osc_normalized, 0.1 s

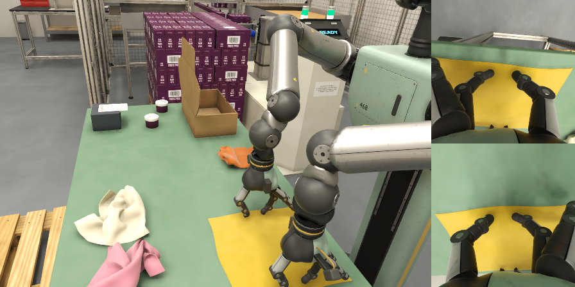R 527 84 18, 0 1 -100, -100 2 0, 32, tips 0 -26 144, 23 102 129, 0 23 146, -23 103 129. L 528 311 18, -1 0 -100, 100 -1 -1, 31, tips 0 25 145, 23 -103 129, 0 -24 146, -23 -102 129. Base. Camera 836 689 587, -26 -84 -48, -96 27 4

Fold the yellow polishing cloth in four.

[0.000, 0.000, 0.000, 0.000, 0.000, 0.000, 0.50, 0.000, 0.000, 0.000, 0.000, 0.000, 0.000, 0.000, 0.000, 0.000, 0.000, 0.000, 0.000, 0.001, 0.002, -0.002, 0.000, 0.000, 0.000, 0.50, 0.000, 0.000, 0.000, 0.000, 0.000, 0.000, 0.000, 0.000, 0.000, 0.000, 0.000, 0.000, 0.000, 0.000, 0.000]
